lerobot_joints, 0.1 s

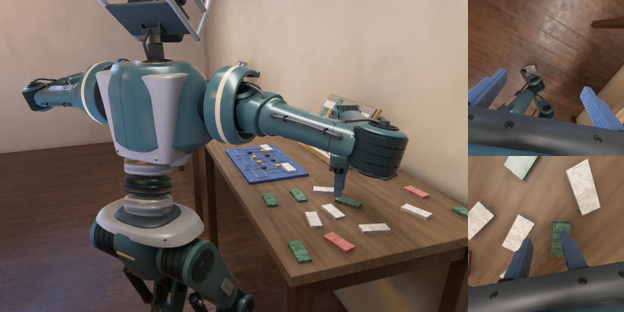R joints 109 108 -117 132 -101 87 -68, 258 -420 53, 1 0 -100, 100 6 1, 41. L joints 131 99 -118 127 -87 104 -90, 293 411 152, 0 0 -100, 86 -50 0, 110. Torso joints 400. Base. Camera -614 -585 485, 81 47 -36, 49 -87 -3
{"right_j1.pos": 108.7, "right_j2.pos": 108.2, "right_j3.pos": -117.1, "right_j4.pos": 131.7, "right_j5.pos": -100.7, "right_j6.pos": 86.7, "right_j7.pos": -68.4, "right_grip.pos": 37, "left_j1.pos": 130.9, "left_j2.pos": 99.5, "left_j3.pos": -117.6, "left_j4.pos": 127.3, "left_j5.pos": -87.3, "left_j6.pos": 104.0, "left_j7.pos": -90.5, "left_grip.pos": 100, "t1.pos": 400.2, "forward.pos": 0.0, "left.pos": 0.0, "turn_left.pos": 0.0}

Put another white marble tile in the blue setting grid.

{"right_j1.pos": 106.0, "right_j2.pos": 118.2, "right_j3.pos": -112.2, "right_j4.pos": 129.5, "right_j5.pos": -101.3, "right_j6.pos": 88.8, "right_j7.pos": -90.6, "right_grip.pos": 37, "left_j1.pos": 130.9, "left_j2.pos": 99.4, "left_j3.pos": -117.6, "left_j4.pos": 127.3, "left_j5.pos": -87.3, "left_j6.pos": 104.1, "left_j7.pos": -90.4, "left_grip.pos": 100, "t1.pos": 399.7, "forward.pos": -0.1, "left.pos": 0.1, "turn_left.pos": 0.0}
